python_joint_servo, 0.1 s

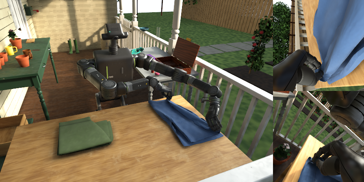R joints 89 -18 -91 81 68 -43 17, 317 345 36, 1 20 -98, 3 98 20, 0, tips 15 54 119, 28 55 125, 2 59 126, -13 52 122, -28 52 109. L joints 83 44 -60 35 110 -56 -112, 727 463 41, 61 20 -76, -31 95 0, 0, tips 18 -45 122, 22 -58 126, 4 -55 125, -12 -50 122, -27 -52 109. Torso joints 190. Base. Camera 1336 -247 756, -82 28 -50, 32 95 0
right.servo_j([1.551, -0.318, -1.595, 1.412, 1.188, -0.742, 0.289])
right.gripper.move(0.000)
right.move_thumb(0.015, 0.054, 0.119)
right.move_index(0.028, 0.055, 0.125)
right.move_middle(0.002, 0.059, 0.126)
right.move_ring(-0.013, 0.052, 0.122)
right.move_little(-0.028, 0.052, 0.109)
left.servo_j([1.446, 0.774, -1.051, 0.610, 1.915, -0.977, -1.949])
left.gripper.move(0.000)
left.move_thumb(0.018, -0.045, 0.122)
left.move_index(0.022, -0.058, 0.126)
left.move_middle(0.004, -0.055, 0.125)
left.move_ring(-0.012, -0.050, 0.122)
left.move_little(-0.027, -0.052, 0.109)
torso.move(0.190)
base.move(0.000, 0.000, 0.000)

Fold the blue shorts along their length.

right.servo_j([1.559, -0.310, -1.588, 1.428, 1.189, -0.751, 0.296])
right.move_thumb(0.021, 0.076, 0.104)
right.move_index(0.019, 0.036, 0.116)
right.move_middle(0.005, 0.046, 0.120)
right.move_ring(-0.013, 0.051, 0.121)
left.servo_j([1.452, 0.784, -1.057, 0.644, 1.904, -0.973, -1.916])
left.move_thumb(0.018, -0.057, 0.117)
left.move_index(0.020, -0.045, 0.121)
left.move_middle(0.005, -0.050, 0.123)
